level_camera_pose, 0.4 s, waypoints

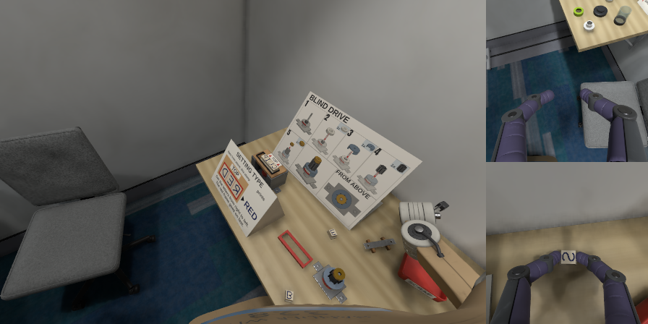R 580 672 299, 60 77 22, 34 0 -94, 19, tips 0 -16 146, 0 19 147. L -814 449 92, -59 79 -17, -26 1 96, 37, tips 0 27 146, 0 -27 146. Base. Head -15 49. Camera 695, 0 76 65, 100 0 0
R645668325560577522534500406019t500500500i500500500 L296612273441579483474501596037t500500500i500500500 B500500500 E500500

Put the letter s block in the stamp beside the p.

R643663324559578522536499407001t500514494i500481491 Lt500499500
